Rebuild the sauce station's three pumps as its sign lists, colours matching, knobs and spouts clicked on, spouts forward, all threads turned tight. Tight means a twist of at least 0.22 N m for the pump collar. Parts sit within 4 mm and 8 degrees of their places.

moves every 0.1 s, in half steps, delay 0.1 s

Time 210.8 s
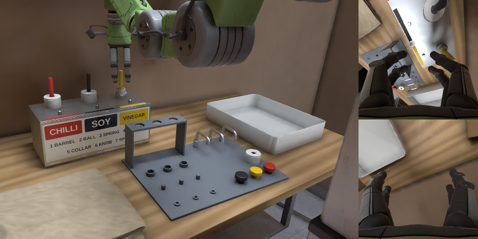C523 R519558557500600500402500479126t518426647i518574647m482574647r482426647e560485492 L464562481505600502483499599047t518532646i518468646m482468646r482532646e496522414

L609524480500490492500
L609528480499490490500
L609530480501488489500
Re499504501 L609532480502488490500e540516461
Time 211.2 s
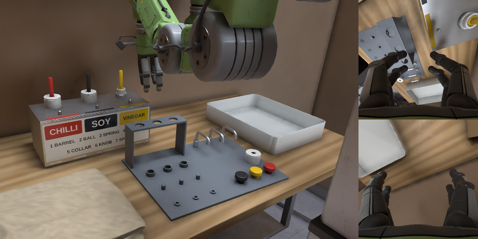C523 R519558557500600500402500479126t518426647i518574647m482574647r482426647e560485492 L483566478509600503476499597047t518532646i518468646m482468646r482532646e506527406

L607534481503488492500
L606534480502490493500
L603538480500490492500
L601538481502488490500
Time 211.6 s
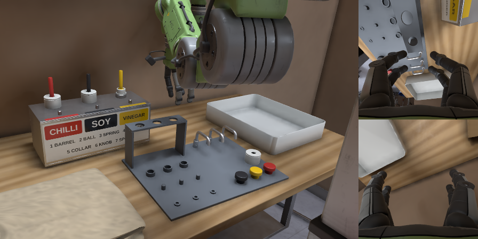C523 R519558557500600500402500479126t518426647i518574647m482574647r482426647e560485492 L506573474514599506468499595047t518532646i518468646m482468646r482532646e515531397

L601540481503488492500
L600540480503490492500
L600542480503490492500
L600544480503490492500
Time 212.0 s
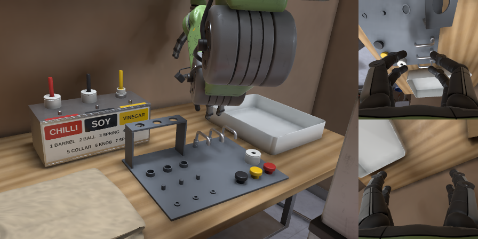C523 R519558557500600500402500479126t518426647i518574647m482574647r482426647e560485492 L530582470519598509459500591047t518532646i518468646m482468646r482532646e521536389

L599548481503490494500
L596550481503490494500
L592554482505490493500
L584556483505492493500
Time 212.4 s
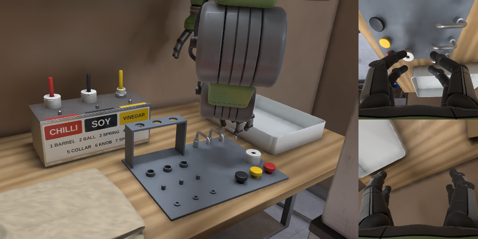C523 R519558557500600500402500479126t518426647i518574647m482574647r482426647e560485492 L551592467522597512453500588047t518532646i518468646m482468646r482532646e525541383

L564554488503494494500
L541546492502496496500
L519528494
hold
